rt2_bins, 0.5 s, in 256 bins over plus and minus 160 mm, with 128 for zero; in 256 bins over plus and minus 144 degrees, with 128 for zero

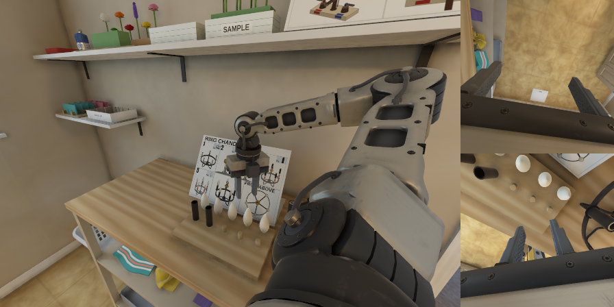R 254 -508 1056, 0 0 -100, -71 -71 0, 40. L 398 67 1328, 0 0 -100, 0 100 0, 110. Base. Head -62 24. Camera 83 -81 1386, 43 -81 -41, -88 -47 0

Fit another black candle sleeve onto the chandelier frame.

0 216 128 77 128 128 128 161 128 128 128 128 128 128 0 128 128 128 128 128
